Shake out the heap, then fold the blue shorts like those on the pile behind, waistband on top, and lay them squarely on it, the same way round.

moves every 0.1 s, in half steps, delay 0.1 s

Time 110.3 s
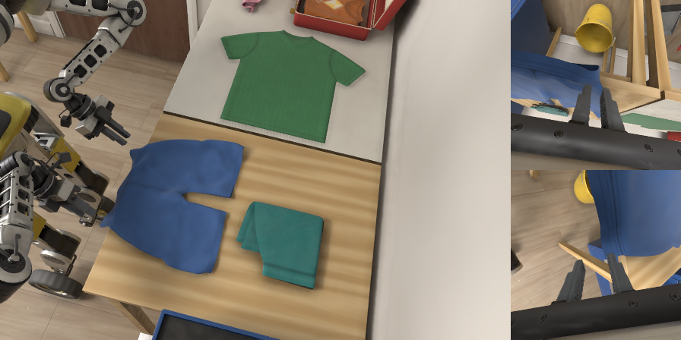C560 R413760356553584486581445480034e402693298 L431754411565574484524500597015e431699481

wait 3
R502500499
Re506494501
hold
R500500500501498502500
hold
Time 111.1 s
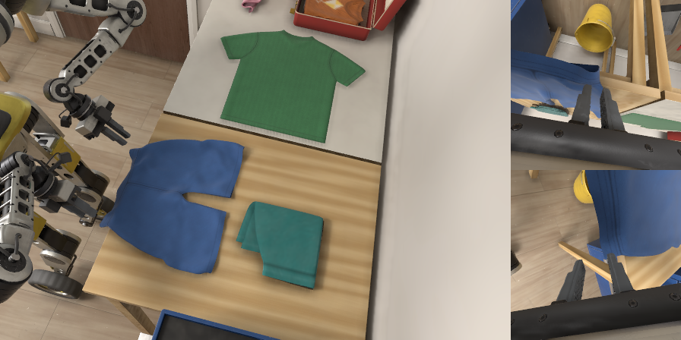C560 R413760356553584486581445480034e403692297 L431754411565574484524500597015e431699481

R500500503500500500506 L503498500498498501503
R504500512 L522490506494490509500
R508498521500498500506 L543482511489484515500
R510498525 L552478514486480518500
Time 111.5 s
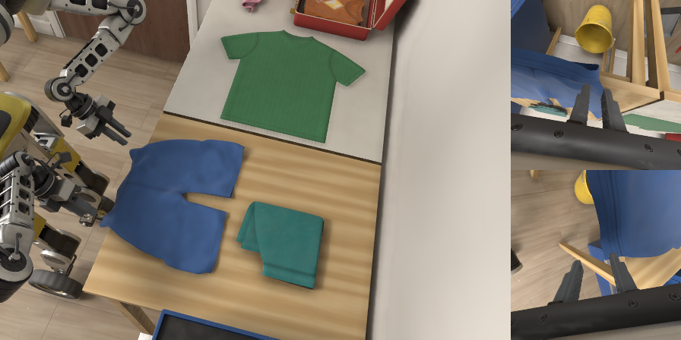C560 R414760358553584487581446480046e404692299 L434752412562577485519504598018e431695485

R510498527500498500506 L551476515485480521504
R510498527499498498500 L549474514485480521500
R510498525499498498506 L551474512484478519503
R510500525502498499500 L552476514486478518500
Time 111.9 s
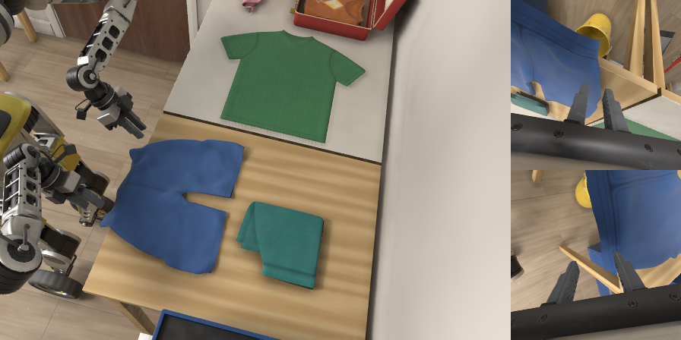C560 R416760364553584487582445482058e406694305 L445747415553583485503517599025e430685493

R512498526502498499506 L551476515487480519500
R512498526500496500500 L549474514485480521500
R509498526500496500506 L551474512484478519505
R509500526e513500525 L551476512486478518500
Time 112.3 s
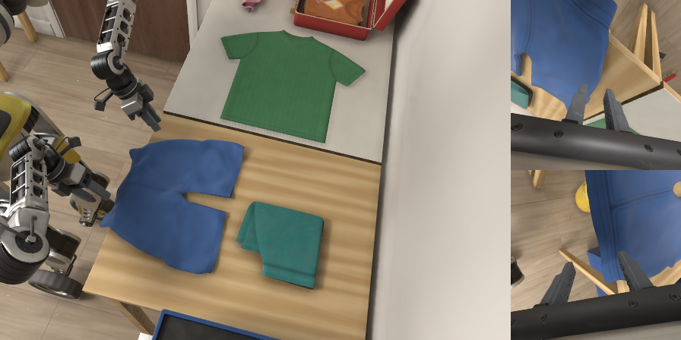C560 R418759369554583489582445483070e408695309 L456742418543589483483526595030e428678499

R510498525499498498503 L548478512487480519500
R510498520499498498500 L538486512486476518500
R507500517 L526494508485472513500
R505502514502498499500 L520498508485470511500
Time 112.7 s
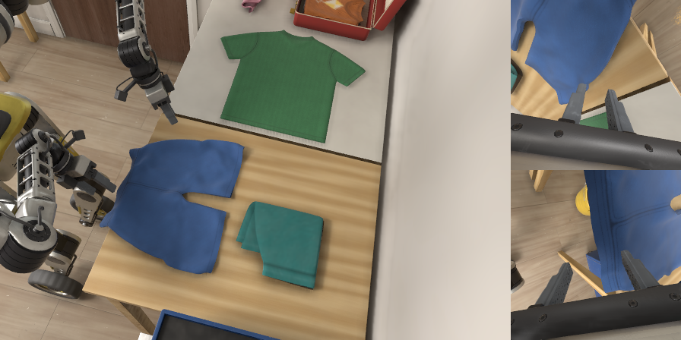C560 R420759374555583489581444485073e410695314 L465738421534592480463533587030e428675500

R505502514502498499505 L520500508487470509503
R506500515499498498500 L520500508485470511500
R506500515499498498503 L519500506485472511500
R505502514 L520500508487472512500
